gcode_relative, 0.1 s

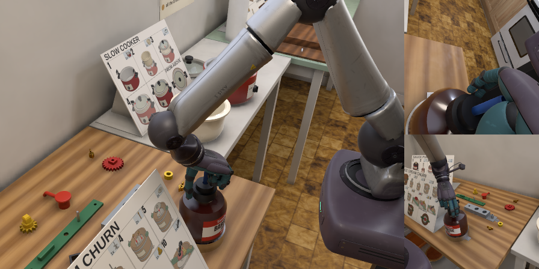R 416 76 156, 0 0 -100, -64 -77 0, 70, tips 16 4 124, 24 88 125, 6 89 125, -10 41 61, -22 40 56. Base. Camera 251 776 795, 21 -80 -56, -95 -30 7

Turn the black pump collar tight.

G91 G1 X0.6 Y-1.5 Z-0.1 A0.0 B0.0 C10.5 S69.7
